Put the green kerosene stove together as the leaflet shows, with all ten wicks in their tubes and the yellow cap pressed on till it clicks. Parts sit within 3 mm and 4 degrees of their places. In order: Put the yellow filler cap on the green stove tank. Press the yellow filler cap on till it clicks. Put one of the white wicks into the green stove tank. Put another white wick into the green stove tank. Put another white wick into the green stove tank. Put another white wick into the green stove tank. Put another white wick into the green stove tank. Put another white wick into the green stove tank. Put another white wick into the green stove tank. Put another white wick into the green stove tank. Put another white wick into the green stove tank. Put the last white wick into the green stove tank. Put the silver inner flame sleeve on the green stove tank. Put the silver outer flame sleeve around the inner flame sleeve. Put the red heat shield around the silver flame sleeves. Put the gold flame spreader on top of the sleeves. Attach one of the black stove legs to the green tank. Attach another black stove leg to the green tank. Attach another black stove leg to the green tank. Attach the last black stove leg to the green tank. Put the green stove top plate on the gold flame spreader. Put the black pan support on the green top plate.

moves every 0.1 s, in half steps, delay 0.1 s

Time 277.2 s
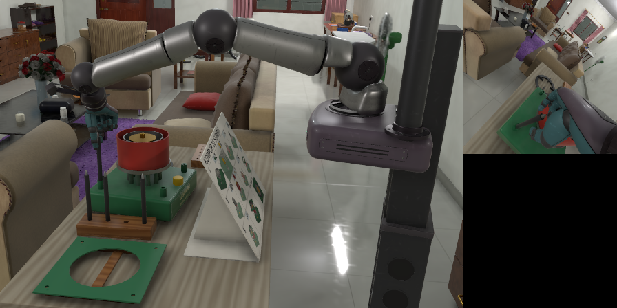C520 R404610574499600501501499600023t515520624i515573626m506543570r490541562l479539557e488527525

Rm500500502r500500502l500500502
Rm500500502
R502494502r500500502
R502482502r500500502l501500501
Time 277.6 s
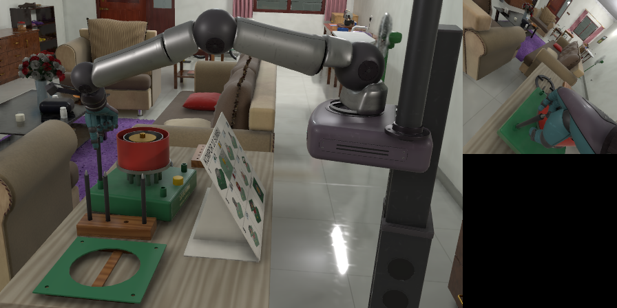C520 R404610574499600501501499600023t515520624i515574626m506543573r490541564l478539558e488527525

R502466502
R504444500m500501501r500499501
R508432498
R520440484
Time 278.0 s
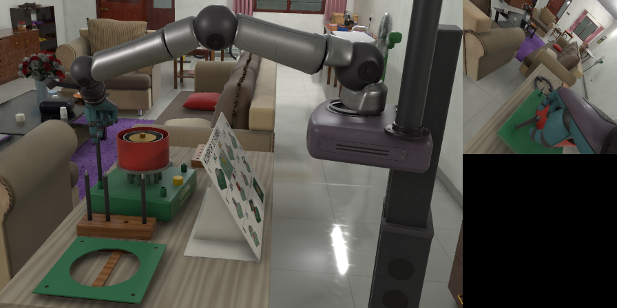C520 R404605574499600501501499600023t515520624i515574626m506543574r490540566l479539559e489525525

R536456468
R560480446
R580496428498498498500
R596508416
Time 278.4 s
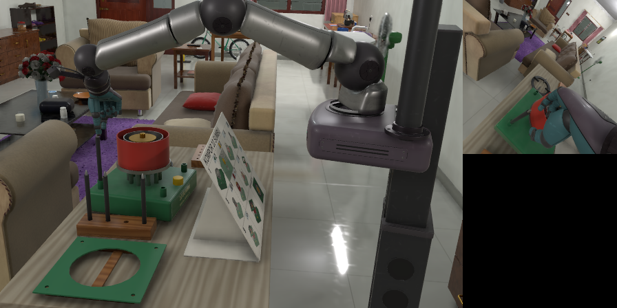C520 R410599569499600501501499600023t515520624i515574626m506544574r490540566l479539559e492516521

R604512410
R608514406500498500500
R608514406500498500500e564444428
R602518410
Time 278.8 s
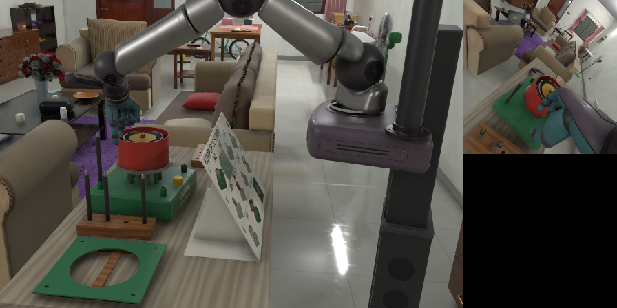C520 R427601554499600501499499600023t515520624i515574626m506544574r490540566l479539559e503503505

R592526420498498498500
R572548436498498498500
R552566456
R532570476
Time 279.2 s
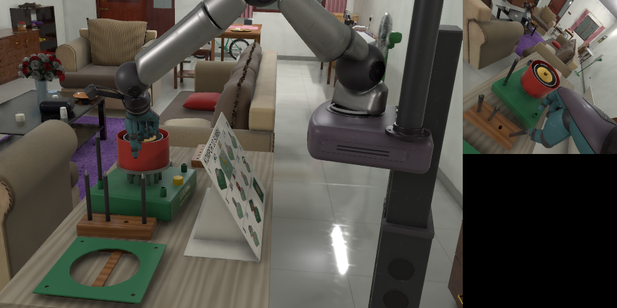C520 R439607543500600500498500600023t515520624i515574626m506544574r490540566l479539559e510500497

R518560488
R508538496
hold
hold
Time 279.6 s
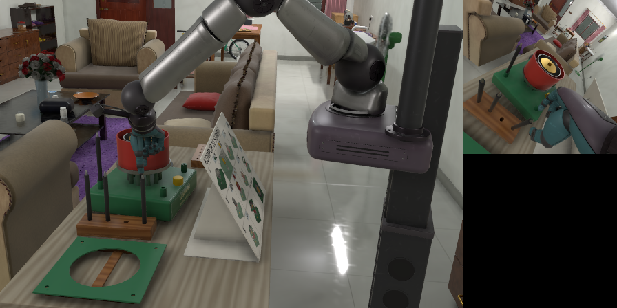C520 R441615541500600500498500600023t515520624i515574626m506544574r490540566l479539559e508504495

hold
hold
R502514502t500505500i500494500
R502528502500498500500
R504542502i500494500
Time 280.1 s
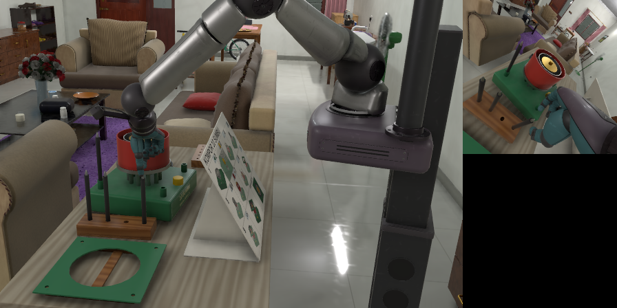C520 R441617541500600500498500600018t515524624i515570626m506544574r490540566l479539559e508505495

R504548500t500504500i500494500
R504548500t500504500i500494500
R504544500t500504500i501494500
R502530502t500504500i501494500
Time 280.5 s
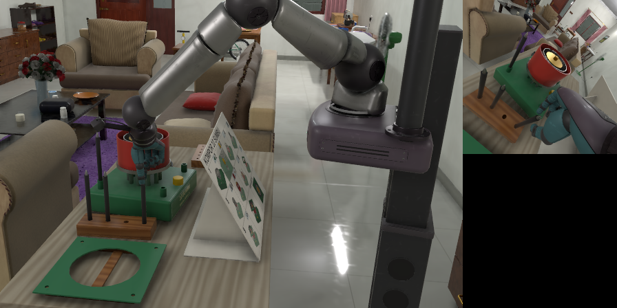C520 R441624541500600500497500600011t515528624i515564626m506544574r490540566l479539559e506509494

Rt500504500i501494500
Rt500504500i500494500
Rt500504500i501494500
Rt500504500i501493499
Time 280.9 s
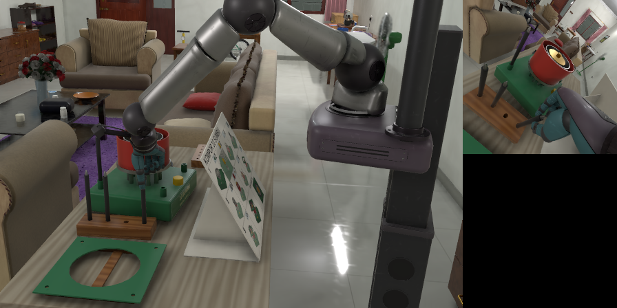C520 R441627541500600500497500600003t515532625i516557626m506544574r490540566l479539559e504512494

Rt500503499i501495498
Rt501508498i501492497m500500498r500501498l500500499
Rt501513496i502489495m500500497r500500497l500500497
Rt501513496i502488495m500500497r500500497
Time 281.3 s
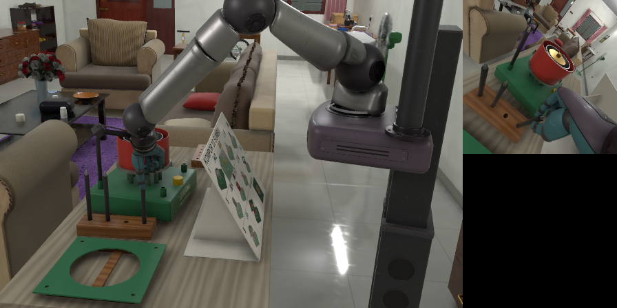C520 R441627541500600500497500600002t515532625i516555626m506544573r490540565l479539559e504512494

Rt501513496i502487496m500500497r500500497l501500497
Ri502487496m500500497r500500497
Rm500500497r500500497l501501498
R502496500i502487495m500500497r500500497l500500498
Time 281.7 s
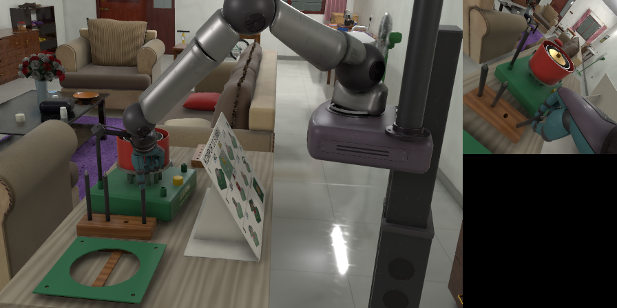C520 R441627541500600500497500600001t515533624i517555626m506544569r490540561l479540555e504512494

R502482500
R502462500m500500497r500501497l500500498
R504438502
R504420502t502513496m500500497l500501498
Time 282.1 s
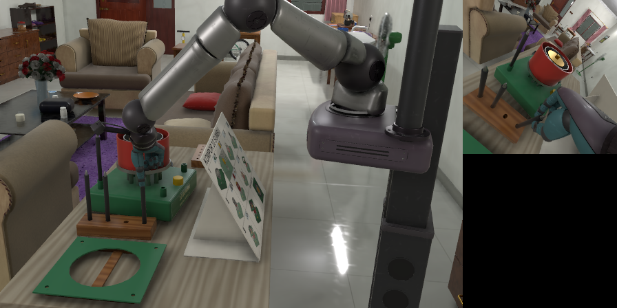C520 R441624541500600500497500600001t515533624i517554626m506544566r491541558l479540553e505511494

R502396506
R500374512m500501498r499501499l500501499
R496356522
R494350534
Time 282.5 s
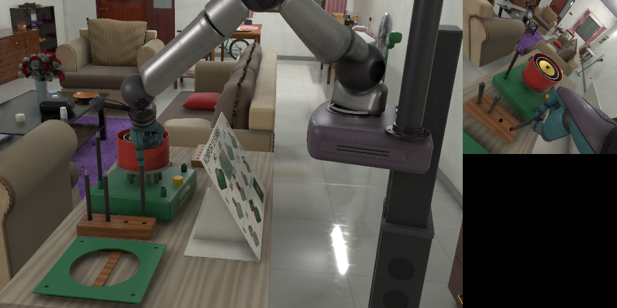C520 R441605542500600500497500600002t515533624i517554626m506545563r490542556l478541551e512498497

R488352550500502500500r500502499l500501500
R484358566
R478372584
R472384600
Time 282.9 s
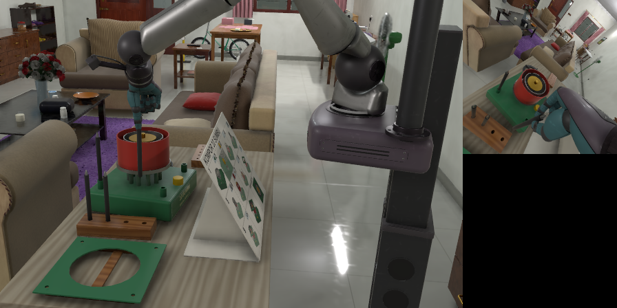C520 R438583551500600500498500600002t515533624i517554626m506545563r490543555l478542551e516488504

R468402616502502500500
R464418628
R462438638502502500500
R460452644
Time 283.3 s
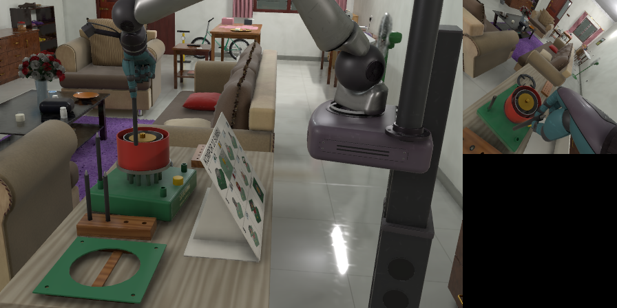C520 R432571566500600500499500600002t515533624i517554626m506545563r490543555l478542551e515486511

R460466648502502500500
R458474650
R458482650
R458488650502502502500
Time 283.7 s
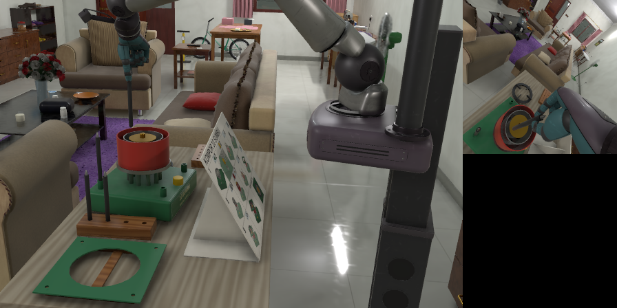C520 R425565589501600501499499600002t515533624i517554626m506545563r490543555l478542551e507489523

R460512646502502502500
R462538638
R470576616
R476608590
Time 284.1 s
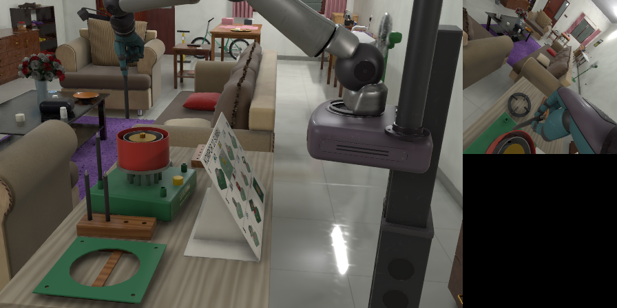C520 R417569613501600502501498600002t516533624i517554626m506545563r490543555l478542551e497503542

R486630560
R492638538
R498628520
R500608508
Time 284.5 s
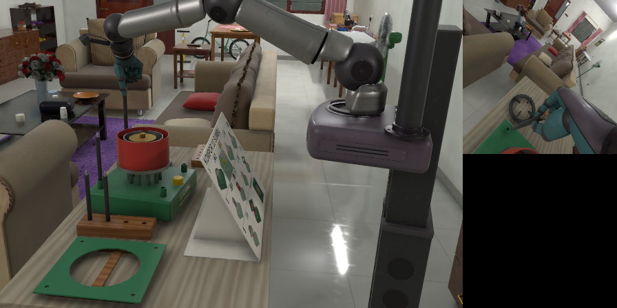C520 R415587620500600502501498600002t516533624i517554626m506545563r490543555l478542551e493512547

R502584502
R504564500
R504540500t503513496
hold
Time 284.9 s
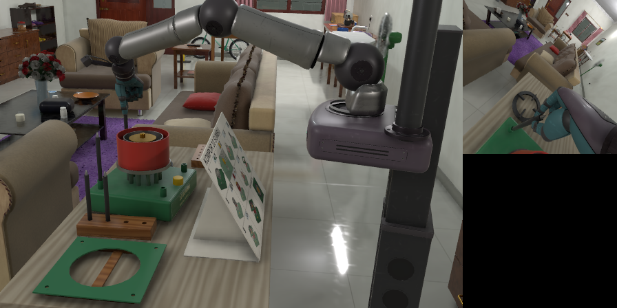C520 R415601621500600502501498600002t516533624i517554626m506545563r490543555l478542551e490520548

hold
hold
hold
hold
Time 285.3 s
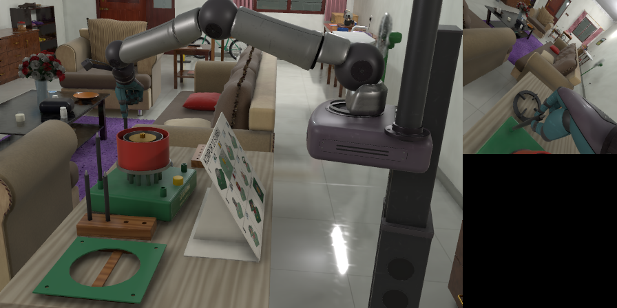C520 R415603621500600502501498600002t517533624i517554626m506545563r490543555l478542551e489522548

hold
R506504504
R506510506
R508514506
R506516504
hold
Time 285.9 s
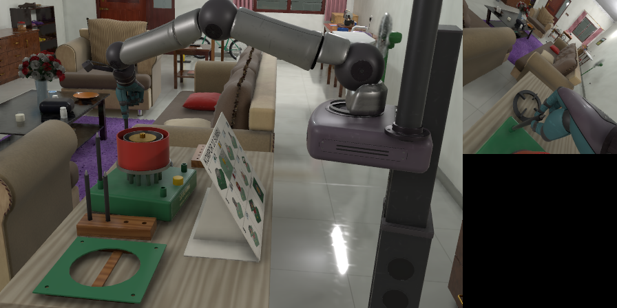C520 R415604622500600502500498600002t517533624i517554626m506545563r490543555l478542551e489522549

hold
hold
hold
hold
